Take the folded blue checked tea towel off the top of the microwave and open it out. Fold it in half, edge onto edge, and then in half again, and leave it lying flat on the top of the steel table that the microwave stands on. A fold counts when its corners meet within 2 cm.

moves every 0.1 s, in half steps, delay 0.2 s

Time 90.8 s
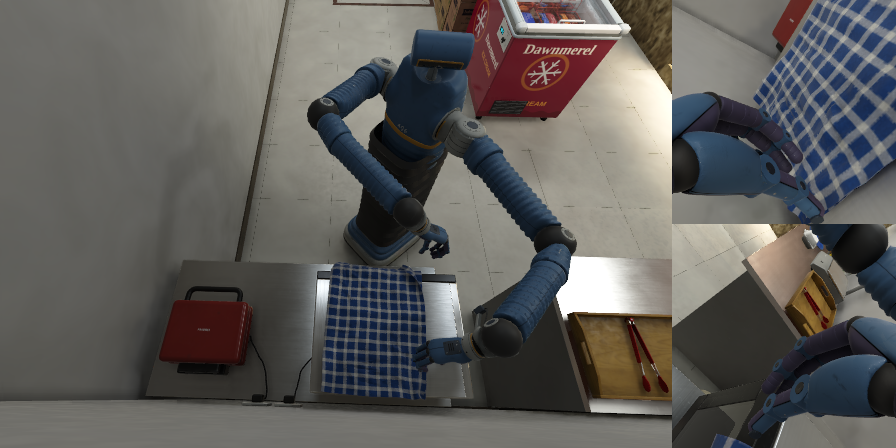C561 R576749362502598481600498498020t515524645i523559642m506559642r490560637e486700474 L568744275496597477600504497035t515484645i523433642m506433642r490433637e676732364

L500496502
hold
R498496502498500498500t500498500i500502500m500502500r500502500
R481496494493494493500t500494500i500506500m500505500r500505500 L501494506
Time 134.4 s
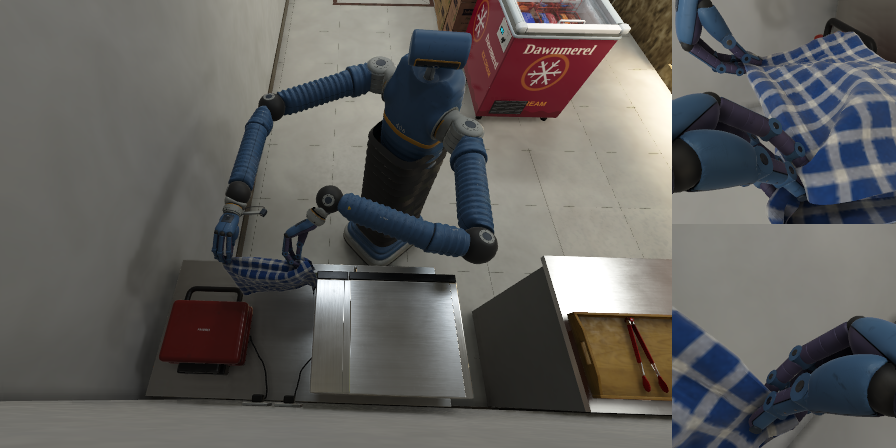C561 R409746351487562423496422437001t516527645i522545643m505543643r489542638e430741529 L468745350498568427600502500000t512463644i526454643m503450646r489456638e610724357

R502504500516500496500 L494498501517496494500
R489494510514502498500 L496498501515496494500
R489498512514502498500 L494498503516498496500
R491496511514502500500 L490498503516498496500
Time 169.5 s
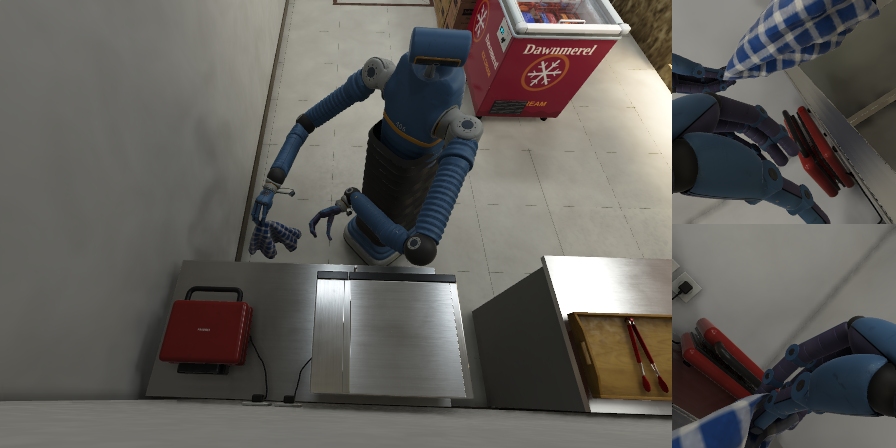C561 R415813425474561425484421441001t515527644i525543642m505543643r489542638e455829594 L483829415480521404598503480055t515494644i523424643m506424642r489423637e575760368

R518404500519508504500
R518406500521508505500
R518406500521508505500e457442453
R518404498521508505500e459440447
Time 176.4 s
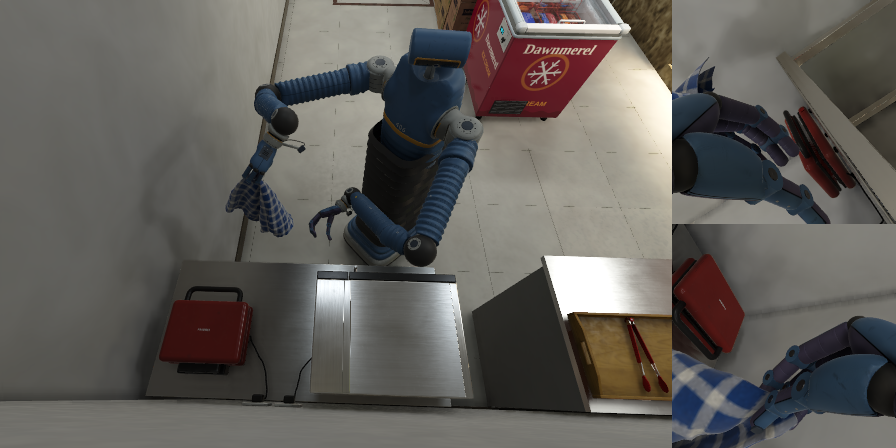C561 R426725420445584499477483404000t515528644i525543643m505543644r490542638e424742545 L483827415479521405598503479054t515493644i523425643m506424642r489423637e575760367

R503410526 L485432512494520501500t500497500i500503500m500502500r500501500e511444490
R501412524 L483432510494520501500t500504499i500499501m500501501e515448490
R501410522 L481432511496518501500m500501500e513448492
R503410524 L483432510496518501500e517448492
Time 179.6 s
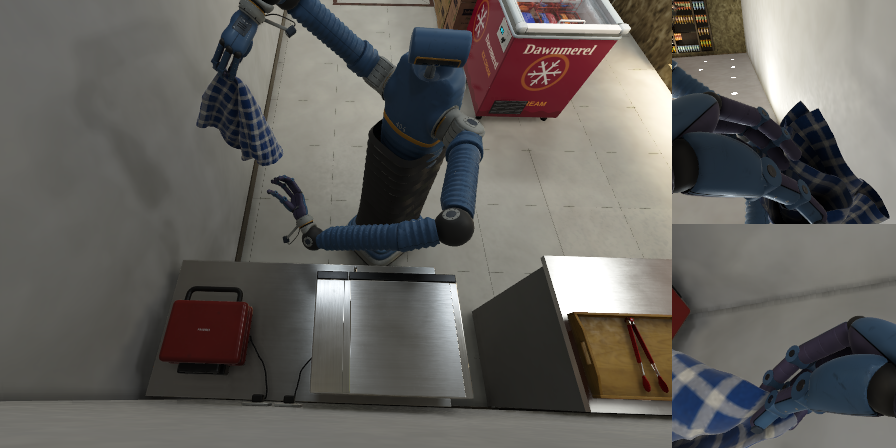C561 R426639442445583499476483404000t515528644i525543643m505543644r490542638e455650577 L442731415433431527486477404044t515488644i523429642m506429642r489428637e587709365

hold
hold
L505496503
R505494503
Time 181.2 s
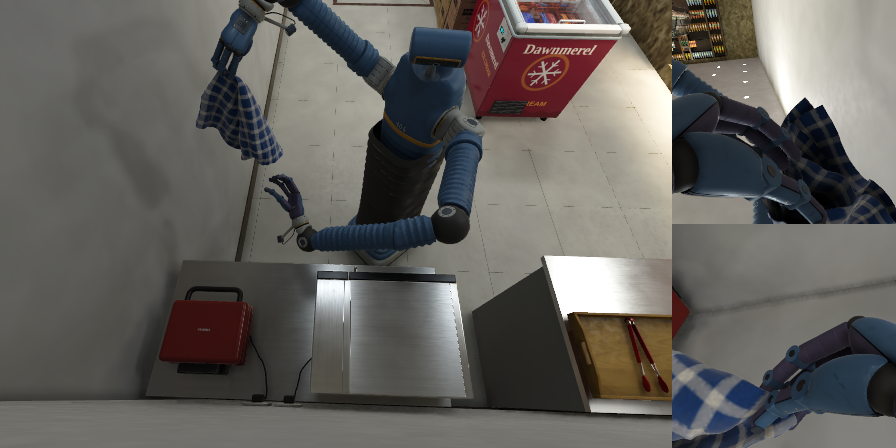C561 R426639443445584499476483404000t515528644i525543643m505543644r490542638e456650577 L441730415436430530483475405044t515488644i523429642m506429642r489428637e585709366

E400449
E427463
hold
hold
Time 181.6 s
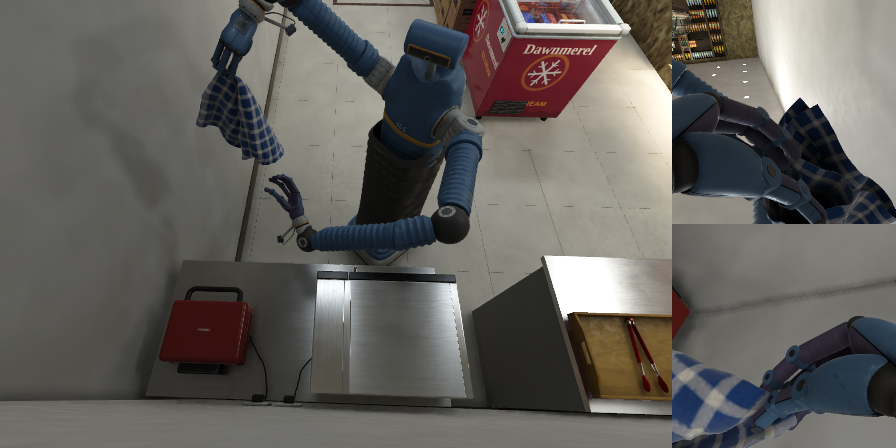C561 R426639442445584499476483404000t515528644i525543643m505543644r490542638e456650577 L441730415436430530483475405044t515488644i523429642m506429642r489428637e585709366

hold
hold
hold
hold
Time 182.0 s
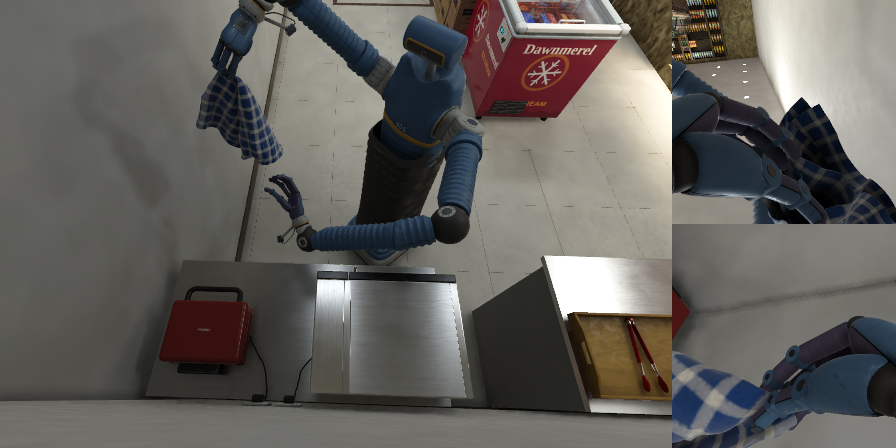C561 R426639443445584499476483404000t515528644i525543643m505543644r490542638e456650577 L441730415436430530483475405044t515488644i523429642m506429642r489428637e585709366

hold
hold
hold
hold
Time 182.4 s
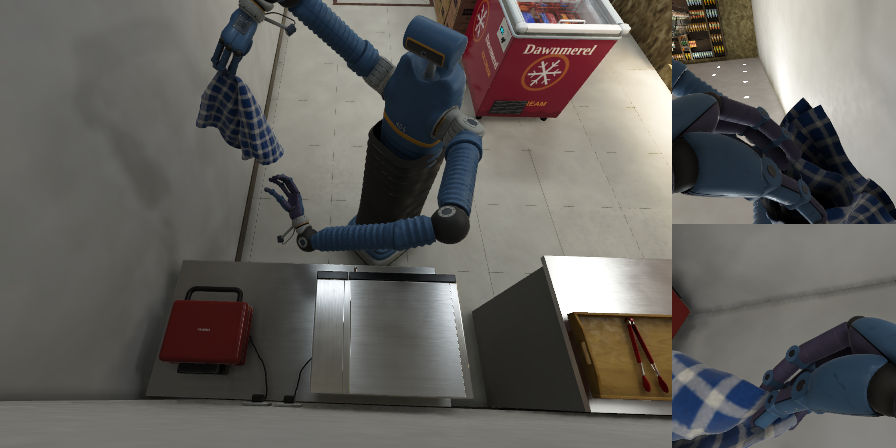C561 R426639443445584499476483404000t515528644i525543643m505543644r490542638e456650577 L441730415436430530483475405044t515488644i523429642m506429642r489428637e585709366

hold
hold
hold
hold
hold
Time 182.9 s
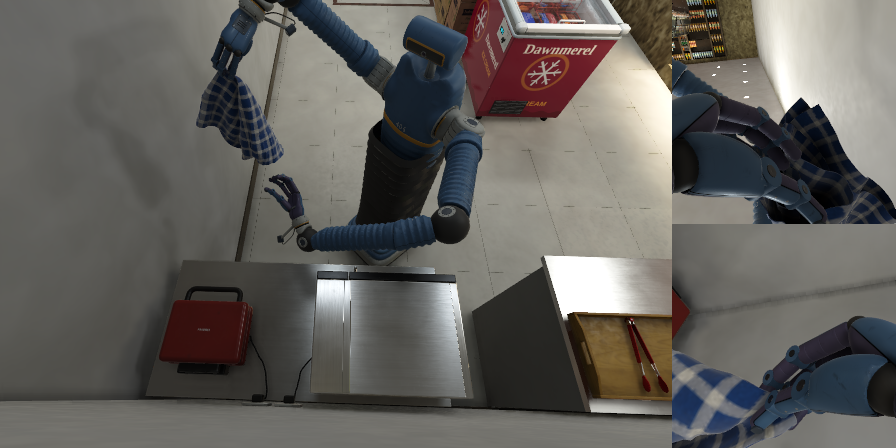C561 R426639443445584499476483404000t515528644i525543643m505543644r490542638e456650577 L441730415436430530483475405044t515488644i523429642m506429642r489428637e585709366

hold
hold
L518506511
L535516520
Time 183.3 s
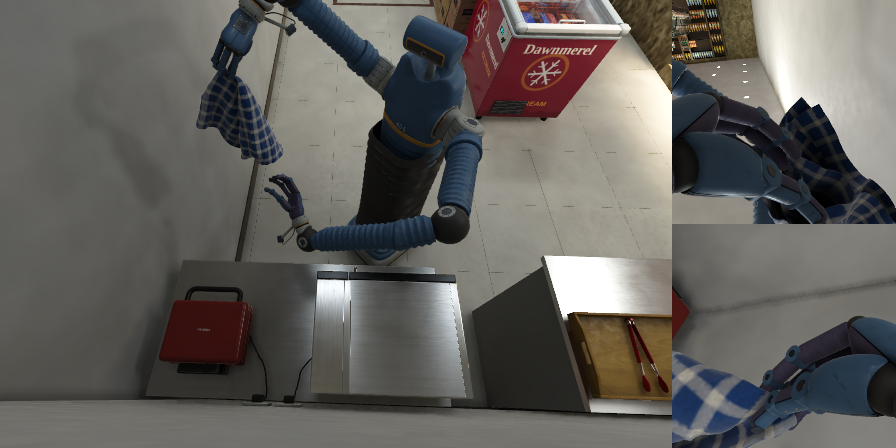C561 R426639443445584499476483404000t515528644i525543643m505543644r490542638e456650577 L441730415436430530483475405044t515488644i523429642m506429642r489428637e585709366

L544522525
L547524525
L548526526
L547526528e525532486
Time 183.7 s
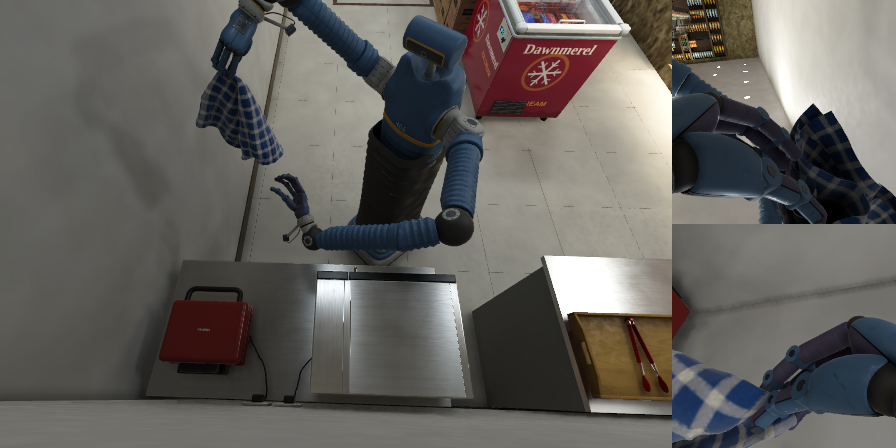C561 R426639443445584499476483404000t515528644i525543643m505543644r490542638e456650577 L446732417436430530483475405044t515488644i523429642m506429642r489428637e589710364

L541522527e526540484
L535518520e523536487
L521508514e509516495
hold
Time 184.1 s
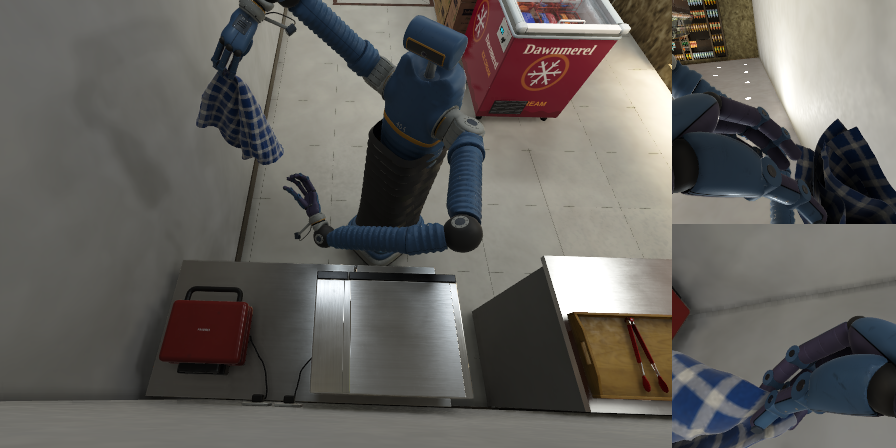C561 R426639443445584499476483404000t515528644i525543643m505543644r490542638e456650577 L456739423436430530483475405044t515488644i523429642m506429642r489428637e596715361

hold
L500498503
hold
hold
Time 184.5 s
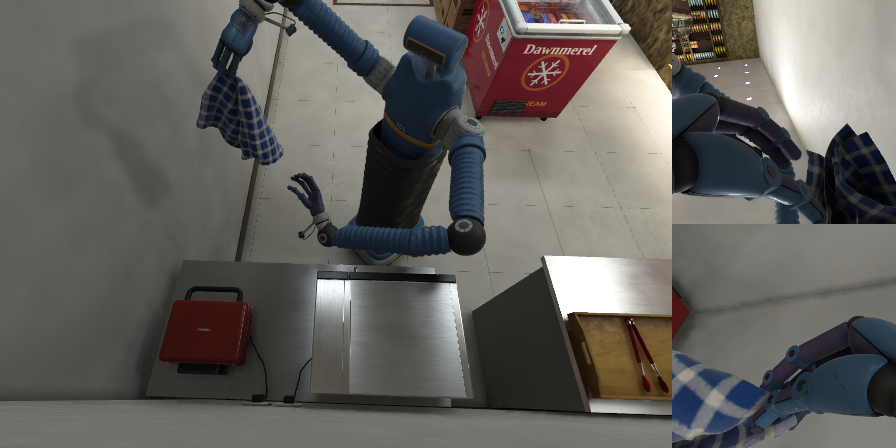C561 R426639442445584499476483404000t515528644i525543643m505543644r490542638e456650577 L459740425436430530483475405044t515488644i523429642m506429642r489428637e598717360

L500496503
hold
hold
L500498503
hold
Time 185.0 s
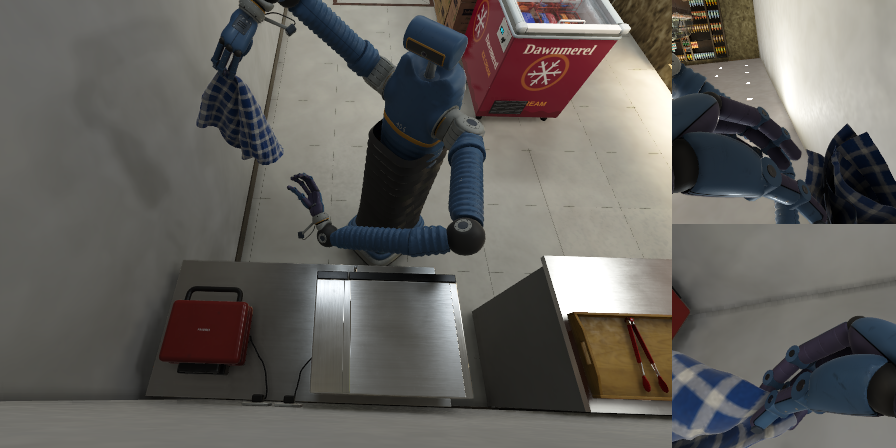C561 R426639442445584499476483404000t515528644i525543643m505543644r490542638e456650577 L459740425436430530483475405044t515488644i523429642m506429642r489428637e598717360

hold
L501496501
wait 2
Lt500502500i501497500m500499500
Lt500511500i501487502m500493501r500508497
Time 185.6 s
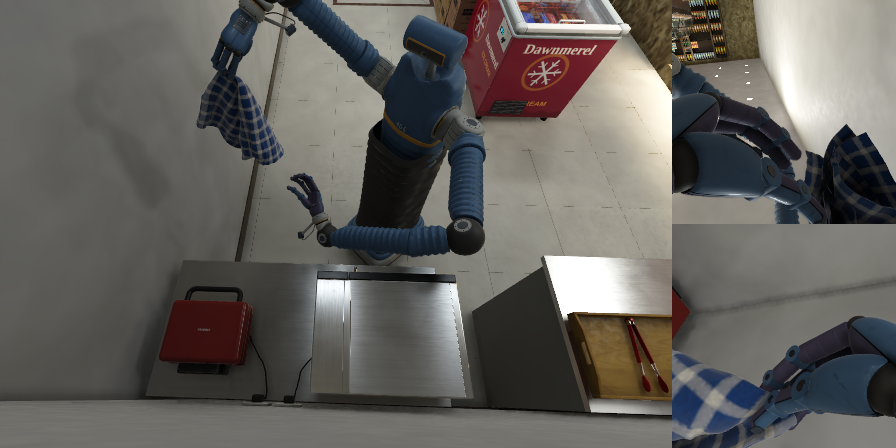C561 R426639442445584499476483404000t515528644i525543643m505543644r490542638e456650577 L458741424436430530483475405044t515488644i523429642m506429642r489428637e598717360

Lt500525499i501473502m500479502r500528481
Lt500532496i500470500m500468501r501537458
Lt501523496i500474498m500471500r502531444
Lt500518495i500485498m500480498r502514458
Lr501503480
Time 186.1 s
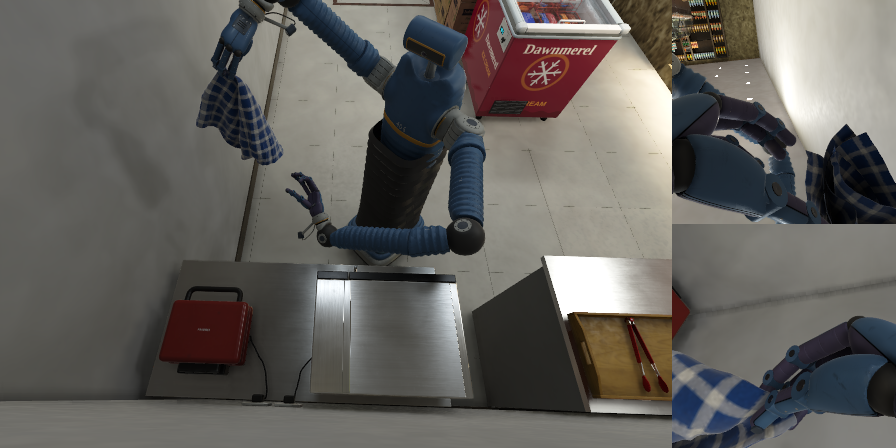C561 R426639442445584499476483404000t515528644i525543643m505543644r490542638e456650577 L458741424436430530483475405076t515504645i524409645m506415644r489448626e598717360

Lr501500492
Lr500499495
hold
Lr500499498
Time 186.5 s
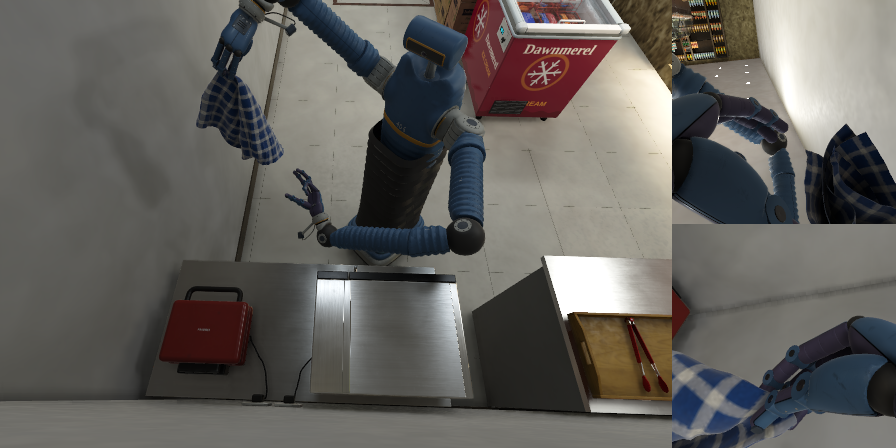C561 R426639442445584499476483404000t515528644i525543643m505543644r490542638e456650577 L458741424436430530483475405116t515526639i524389643m506389642r491470575e598717360

hold
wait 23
L490488501504512499500t500494502i500501500m500501500
L476478500510522496500t500489503i500504500m500504500
L470474500512524495500t500487502i500508500m500508500
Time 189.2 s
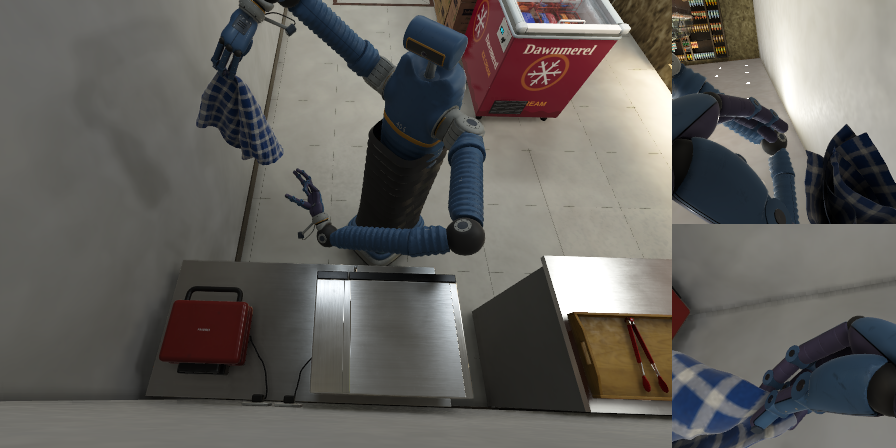C561 R426639442445584499476483404000t515528644i525543643m505543644r490542638e456650577 L458740424436430531482475405116t515527639i524389643m506389642r491468571e598717360

L470476500512524495500t500490504i500510500m500510500
L470474500513524496500t500489500i500510500m500511500
L473474500513524496500t500490500i500510500m500511500
L475474499512522495500t500495498i500511500m500511500
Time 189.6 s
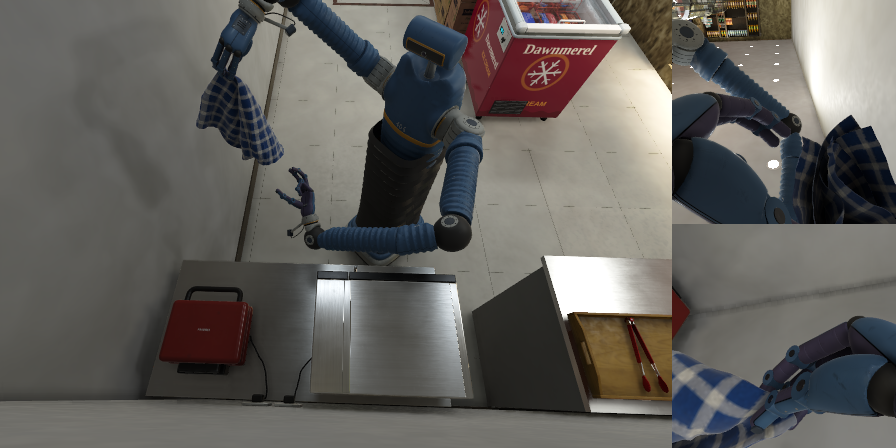C561 R426639442445584499476483404000t515528644i525543643m505543644r490542638e456650577 L452736424439429536464484408100t515513643i524399643m506398642r491468571e589716363

L475472499510520496500t500497500i500511500m500511500
L476470500509516498500t500495501i500511500m500511500
L477470502509514498500i500510500m500511500
L479470500506510497500i500505500m500505500
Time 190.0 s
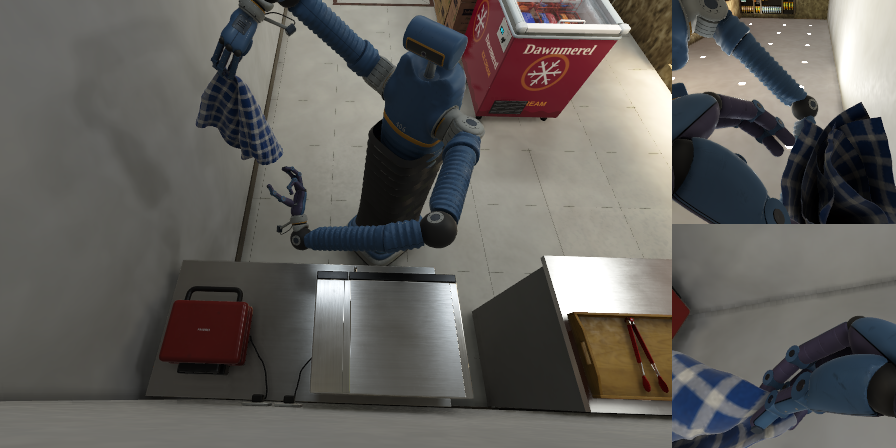C561 R426639443445584499476483404000t515528644i525543643m505543644r490542638e456650577 L446730424443428540449493414078t515505642i524412643m506412642r491468571e579718366

L480468502t500494499i500504500m501504500
L483464502t500498500
L487466501t500497500m500501500e483490511
L494478503t500498500i500502499m500502499
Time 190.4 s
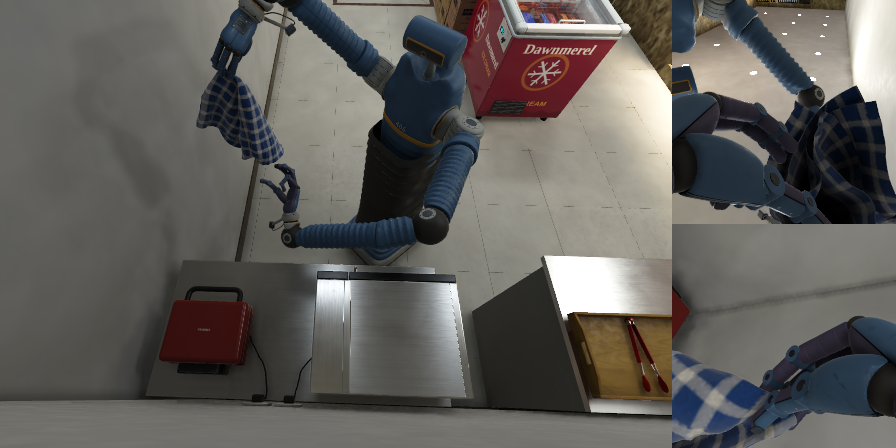C561 R426639443445584499476483404000t515528644i525543643m505543644r490542638e456650577 L441724424445428541444496417064t515500643i524420643m506420642r491468571e573717369

Lt500491502i500505499m500505499r500500497
Lt500499500i500499500m500499500r500501500
L503498500m500498501
Lt500503499r500500502
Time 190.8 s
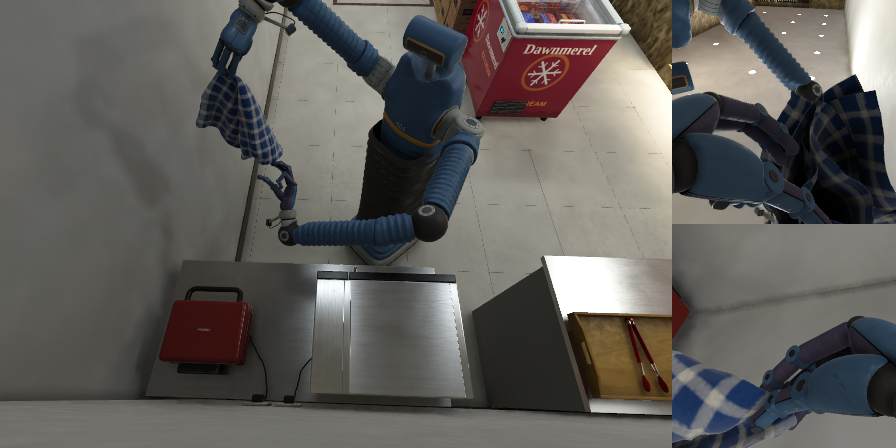C561 R426639443445584499476483404000t515528644i525543643m505543644r490542638e456650577 L439721424445428541444496417059t515496644i524423642m506423641r491468570e572715370

Li500499500
hold
hold
hold
hold
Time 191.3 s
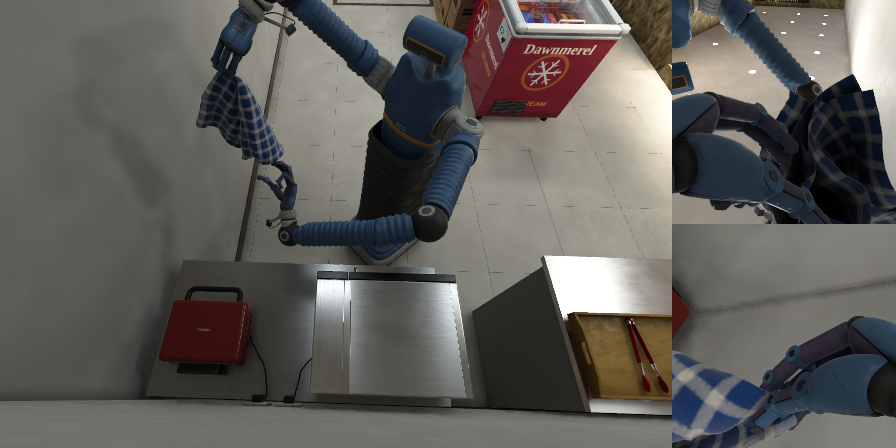C561 R426639443445584499476483404000t515528644i525543643m505543644r490542638e456650577 L439721424444427541444496417061t515496643i524421642m506421642r491469571e572715370

hold
L503496500
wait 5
L501488504
L498480507
L495476510
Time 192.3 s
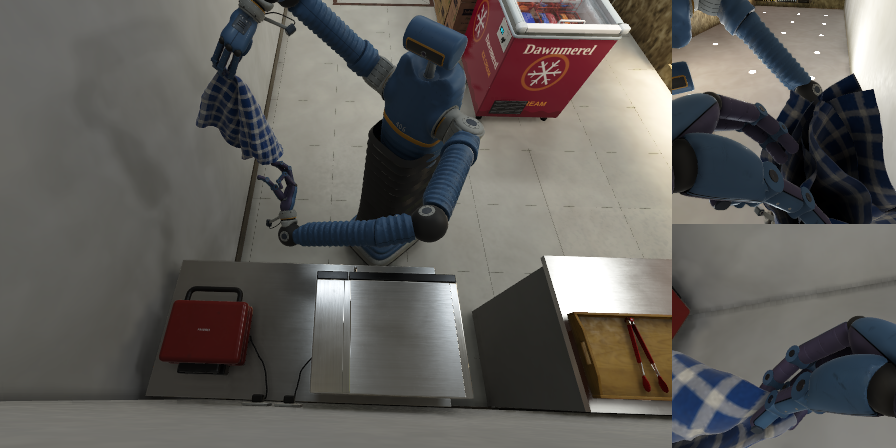C561 R426639443445584499476483404000t515528644i525543643m505543644r490542638e456650577 L439721423444428541444496417061t515496643i524421642m506421642r491469571e572715370

L495478510
L498478510
L497476508
L497476508
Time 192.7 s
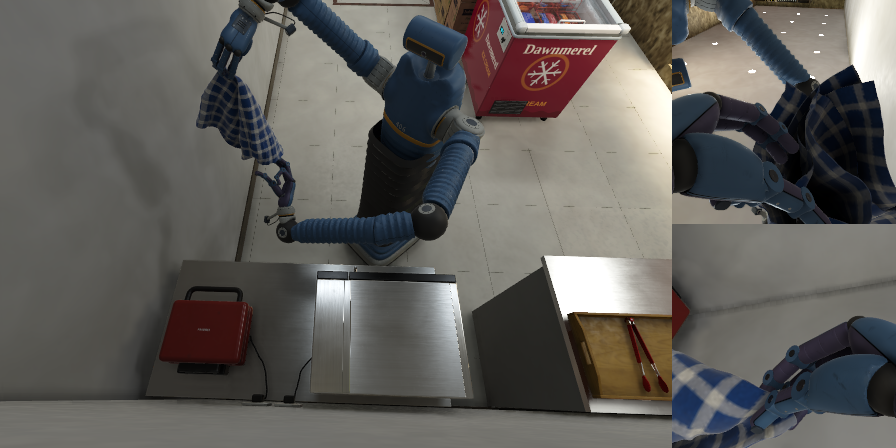C561 R426639443445584499476483404000t515528644i525543643m505543644r490542638e456650577 L438717425445427541444496417061t515496643i524421642m506421642r491469571e571713371

L497476508
L497476506
L498474504
L500474503
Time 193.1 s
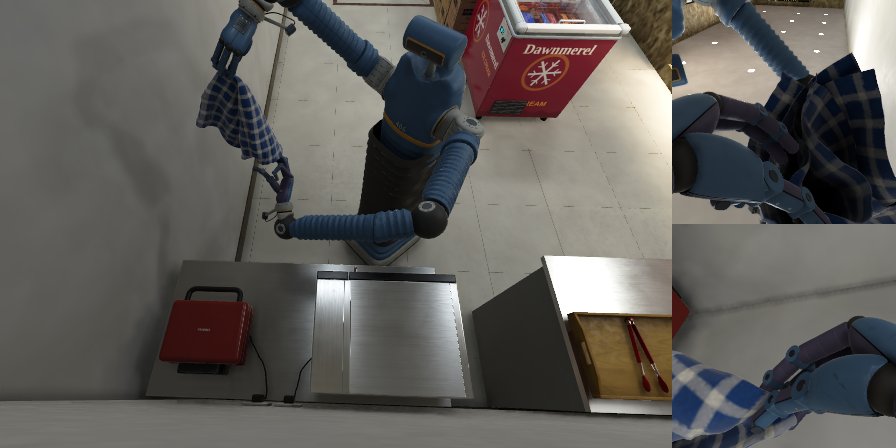C561 R426639443445584499476483404000t515528644i525543643m505543644r490542638e456650577 L437713427444428541444496417061t515496643i524421642m506421642r491469571e571711372

L499474501
L497474500
L497476500
L497476500e486496508
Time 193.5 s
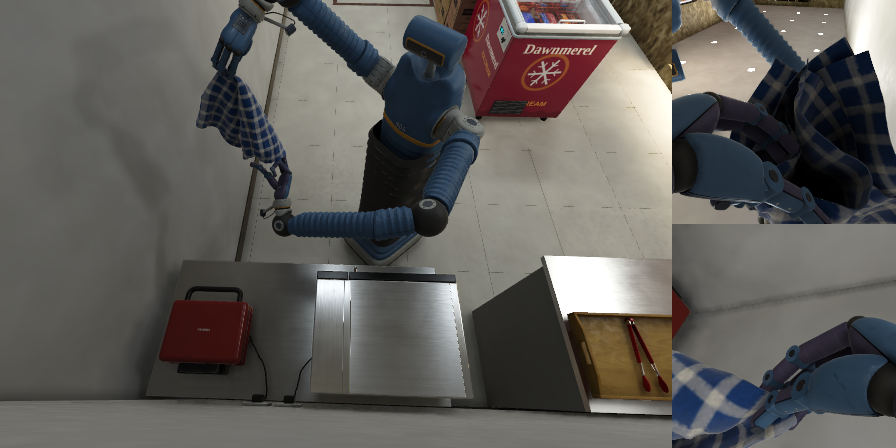C561 R426639443445584499476483404000t515528644i525543643m505543644r490542638e456650577 L436708427444428541444496417061t515496643i524421642m506421642r491469571e570709372

L497476497e486496508
L499480493e491498505
L501484486e494502503
L502488482e491504502
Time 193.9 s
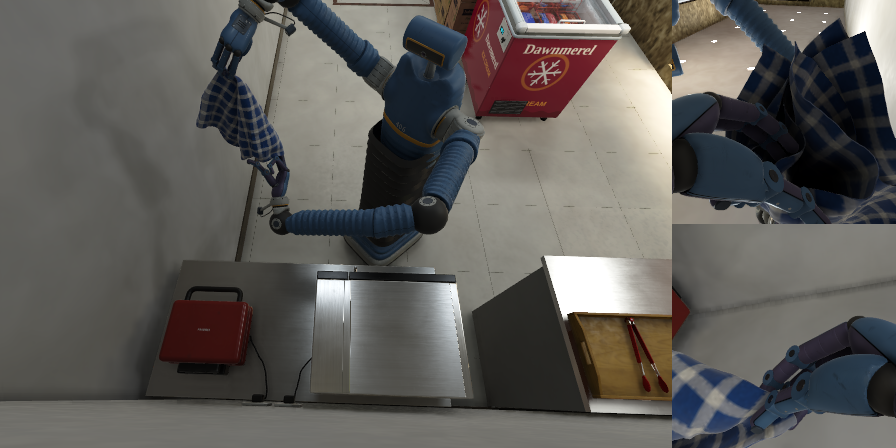C561 R426639443445584499476483404000t515528644i525543643m505543644r490542638e456650577 L435704426445427541444496417061t515496643i524421642m506421642r491469571e570707373

L504492480
L503494489
L503496497
hold
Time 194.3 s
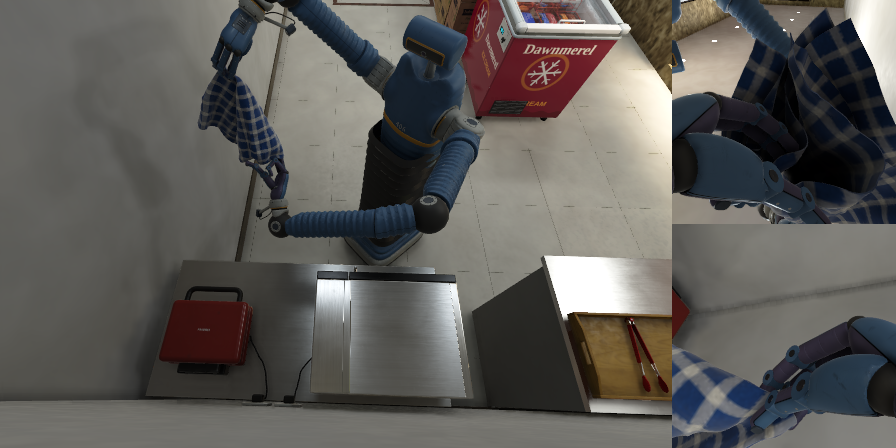C561 R426639443445584499476483404000t515528644i525543643m505543644r490542638e456650577 L434702422444428541444496417061t515496643i524421642m506421642r491469571e570706373

hold
hold
hold
hold
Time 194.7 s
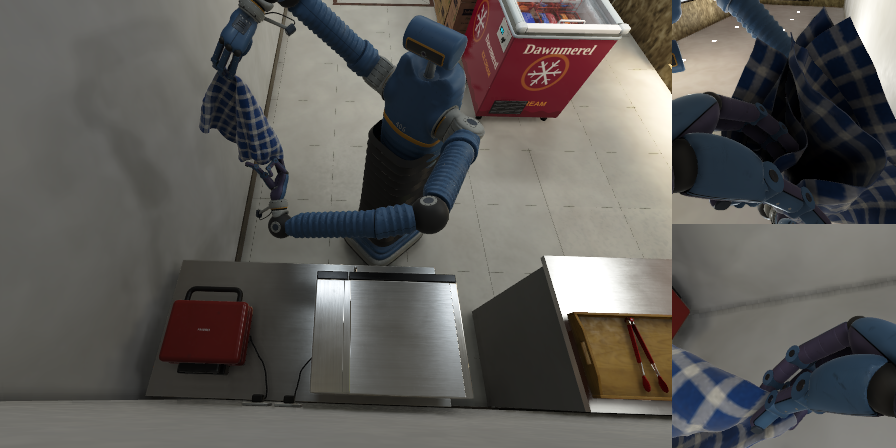C561 R426639443445584499476483404000t515528644i525543643m505543644r490542638e456650577 L434702422444428541444496417061t515496643i524421642m506421642r491469571e570706373

hold
hold
hold
hold
hold
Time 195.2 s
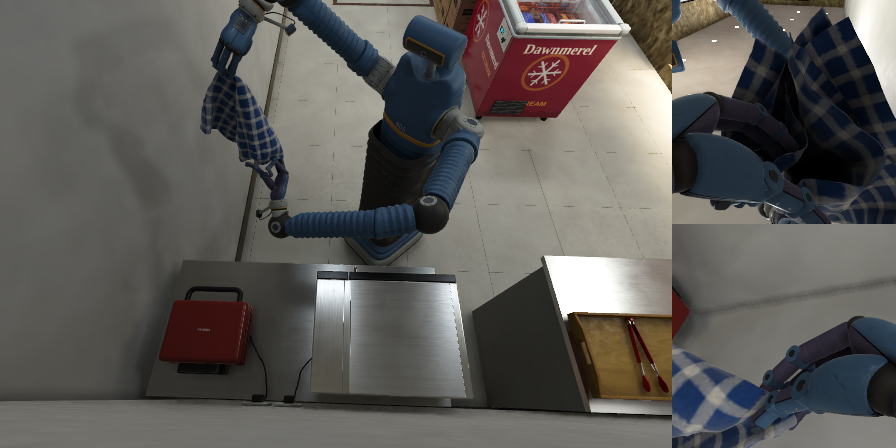C561 R426639443445584499476483404000t515528644i525543643m505543644r490542638e456650577 L434702422444427541444496417061t515496643i524421642m506421642r491469571e570706373

hold
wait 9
L499498501t500498500i500503500m500503500
L494498500t500494501i500506500m500506500
L493498501t500491501i500509500m500509500
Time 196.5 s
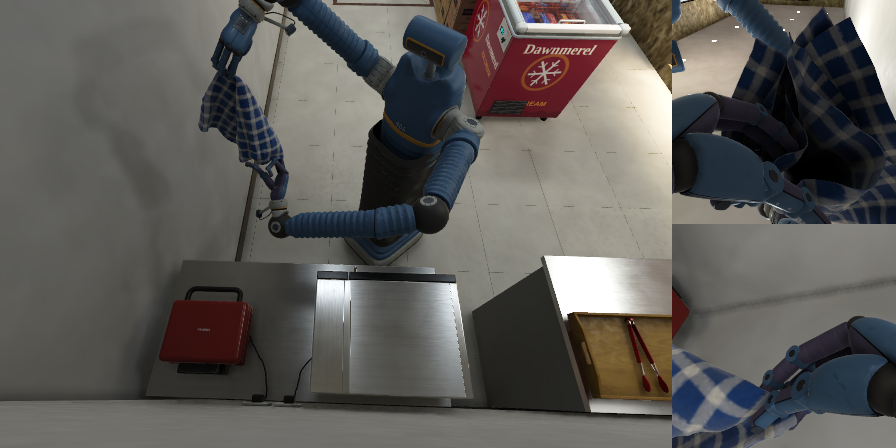C561 R426639443445584499476483404000t515528644i525543643m505543644r490542638e456650577 L434702422444427541444496417061t515496643i524421642m506421642r491469571e570706373

L493498504t500489501i500510500m500511500
L494498505t500491501i500505500m500506500
L494496505t500496500i500505500m500505500
L495496507t500496500i500503499m500503499r500500499
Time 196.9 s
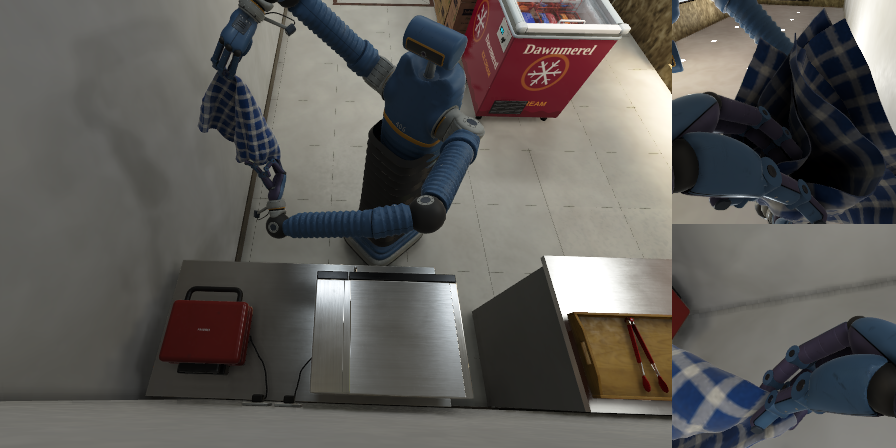C561 R426639443445584499476483404000t515528644i525543643m505543644r490542638e456650577 L432702422445427541444496417040t515486644i524431642m506432642r491469571e568707374

L495496507t500485501i499509498m500509497r500500497
L494496505t501472500i498513496m499513495r500500496
L494496505t501478499i499511497r500500496
L494496508t500491499i500506499m500506499r500500496
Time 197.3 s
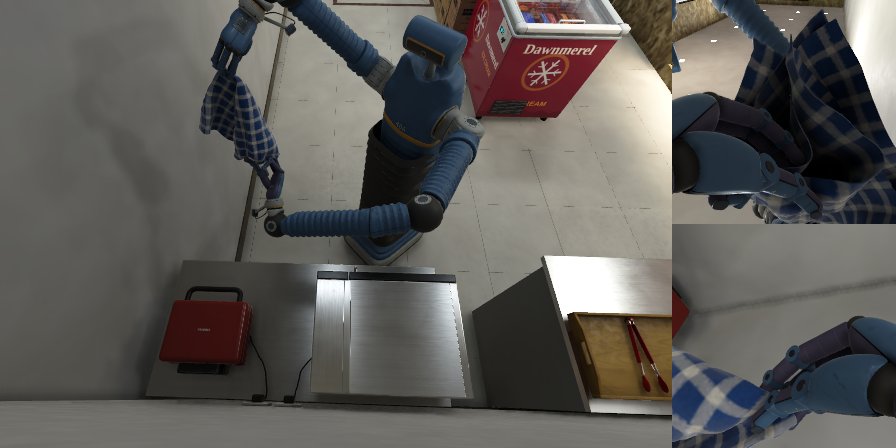C561 R426639443445584499476483404000t515528644i525543643m505543644r490542638e456650577 L431702423445427541444496417029t515480645i523436641m506437641r491469570e567707375

L495496507t500501499i501503501m500503501r500499496
L498498504t500503500i500503502m500503502r500499496
Lt500504500m500502502r500499497
L504496502i500502501r500499497
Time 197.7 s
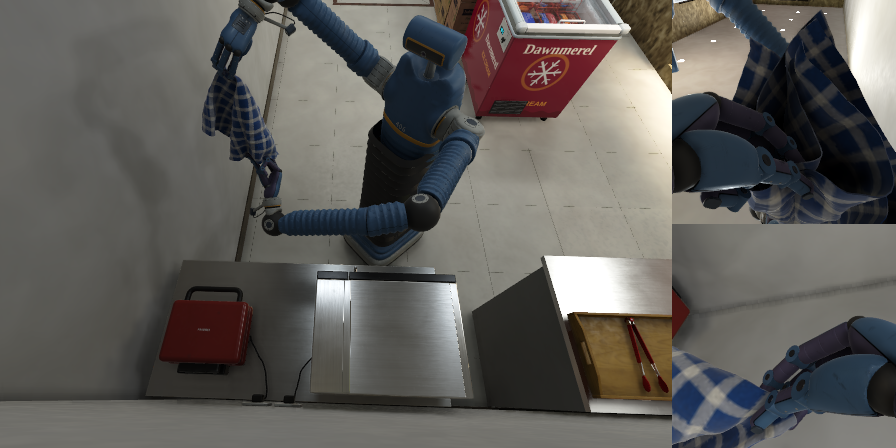C561 R426639443445584499476483404000t515528644i525543643m505543644r490542638e456650577 L428702424445427541444496417002t515464645i523446640m506447639r491468564e565708376

Lt500502499r500498499
Lt500502500r500499501
Lm500501501r500500503
Lr500501504
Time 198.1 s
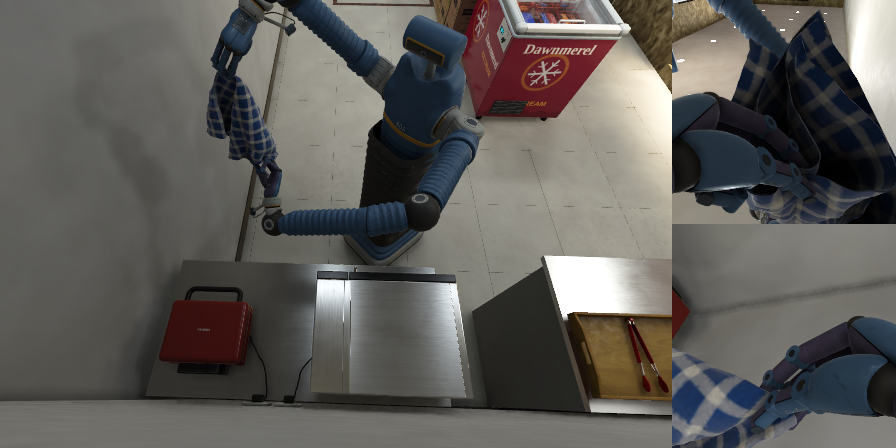C561 R426639443445584499476483404000t515528644i525543643m505543644r490542638e456650577 L428702425444427541444496417004t515468644i523448641m506448641r491466561e565708376

Lt500501500r500501504
Lr500501503
Lr500501503
hold
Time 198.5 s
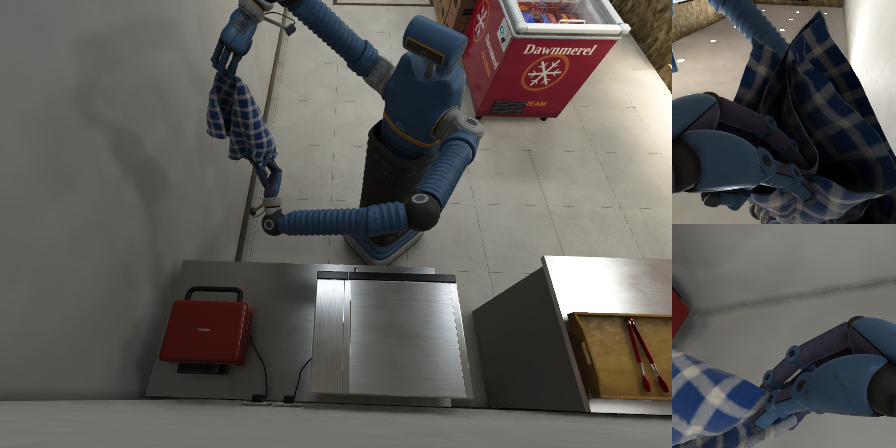C561 R426639443445584499476483404000t515528644i525543643m505543644r490542638e456650577 L428702425444427541444496417005t515469645i523448641m506449642r491467566e565708376

Lt500501500
Lr500500501
hold
hold
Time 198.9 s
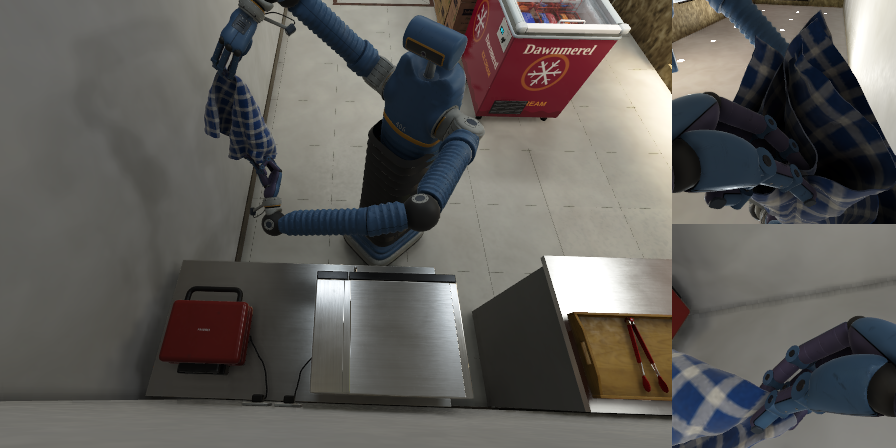C561 R426639443445584499476483404000t515528644i525543643m505543644r490542638e456650577 L428702425444427541444496417006t515470645i523448641m506449642r492468568e565708376

hold
hold
hold
hold
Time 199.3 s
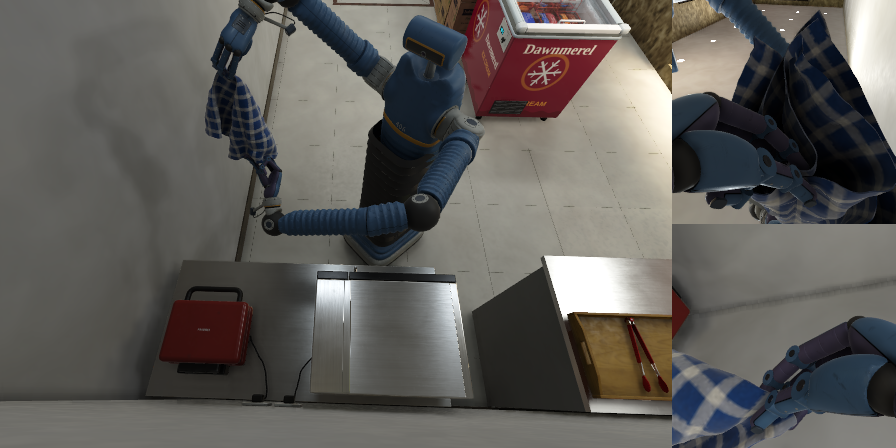C561 R426639443445584499476483404000t515528644i525543643m505543644r490542638e456650577 L428702425444427541444496417006t515470645i523448641m506449642r492468568e565708376

Lr500500501
hold
hold
Li501499501
Lt500506500i501494501m500494501
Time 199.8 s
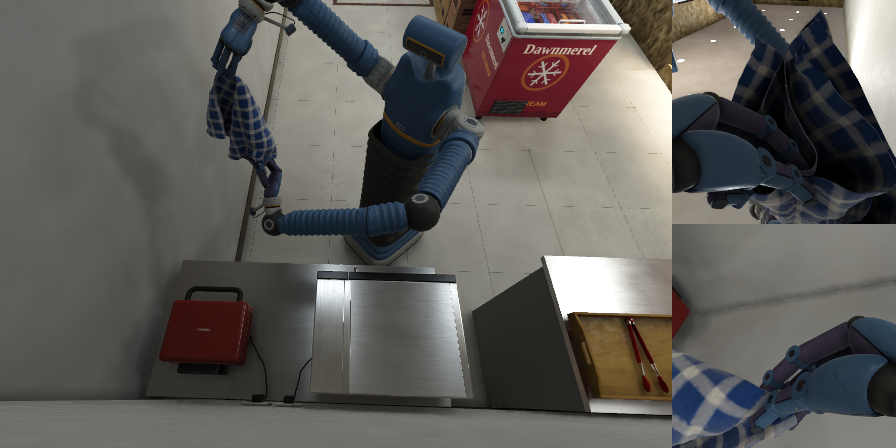C561 R426639443445584499476483404000t515528644i525543643m505543644r490542638e456650577 L428702425444427541444496417006t515470645i523448641m506449642r491468569e565708376

Lt500517500i501483501m501482501r500501501
Lt500524499i500478500m500474500
Lt500520499i499480500m500478500
Lm500488499
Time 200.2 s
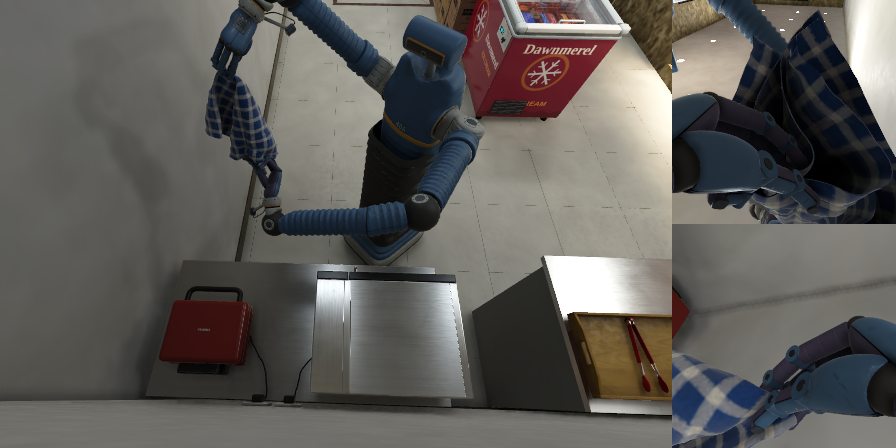C561 R426639443445584499476483404000t515528644i525543643m505543644r490542638e456650577 L428702425444427541444496417028t515480645i524437643m506438643r492468570e565708376

Li500495500
hold
hold
hold
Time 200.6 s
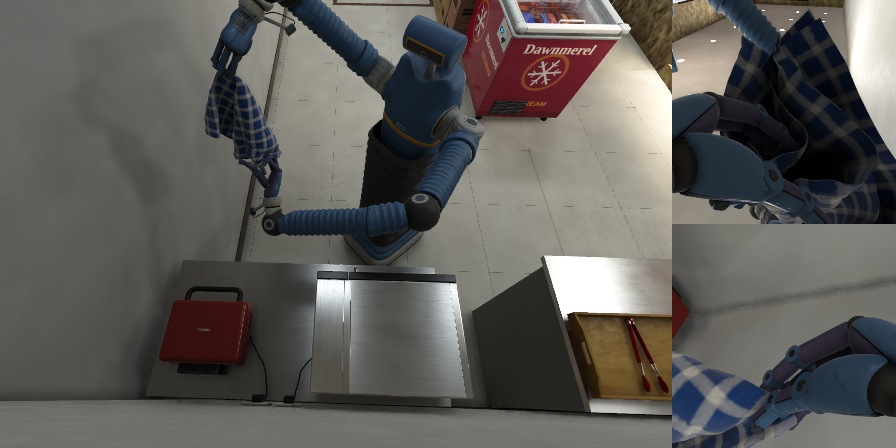C561 R426639443445584499476483404000t515528644i525543643m505543644r490542638e456650577 L428702425444428541444496417059t515496644i523422642m506421642r492469570e565708376

hold
hold
L503496500501502501500
L507498499506506503500
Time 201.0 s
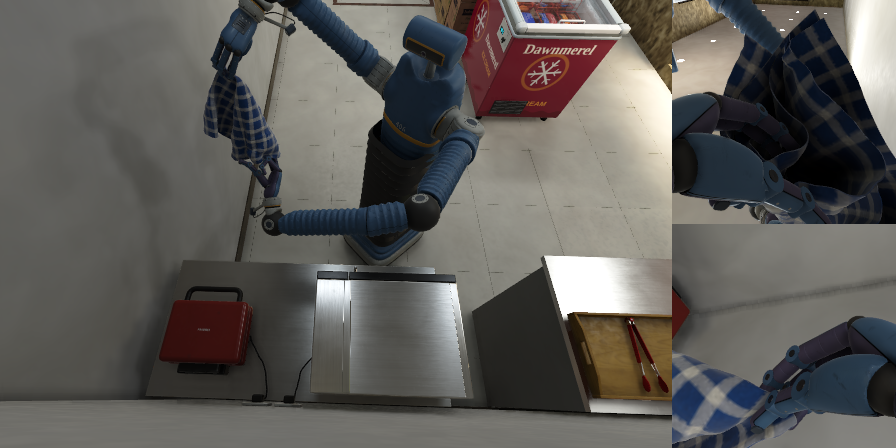C561 R426639443445584499476483404000t515528644i525543643m505543644r490542638e456650577 L428702425444427541444496417060t515496644i524421642m506421642r492469570e565708376

L510500496508508506500
L513502493510510507500
L513500493511512509500
L514500495511514509500
